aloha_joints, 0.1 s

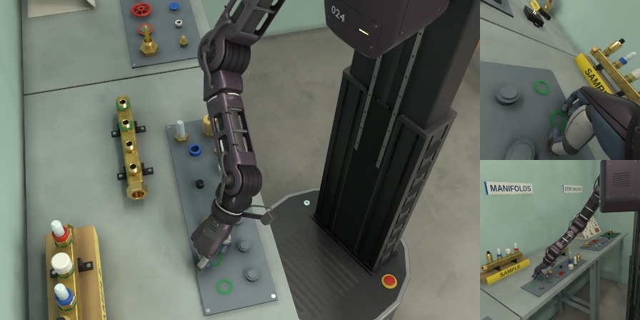R joints 34 13 -81 72 0 -54 74, 463 27 3, 0 0 -100, 99 15 0, 17, tips 14 19 90, 14 60 91, 5 37 57, -8 35 51, -18 34 46. Torso joints 851. Base. Camera 786 499 1123, -38 -46 -80, -77 63 0
[0.597, 0.228, -1.406, 1.255, 0.008, -0.937, 1.288, 0.21, 0.014, 0.019, 0.090, 0.014, 0.060, 0.091, 0.005, 0.037, 0.057, -0.008, 0.035, 0.051, -0.018, 0.034, 0.046, 0.851, 0.000, 0.000, 0.000]

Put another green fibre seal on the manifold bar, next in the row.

[0.601, 0.253, -1.402, 1.306, 0.022, -0.966, 1.276, 0.03, 0.014, 0.022, 0.089, 0.014, 0.055, 0.090, 0.005, 0.037, 0.058, -0.008, 0.034, 0.052, -0.018, 0.033, 0.046, 0.851, 0.000, 0.000, 0.000]
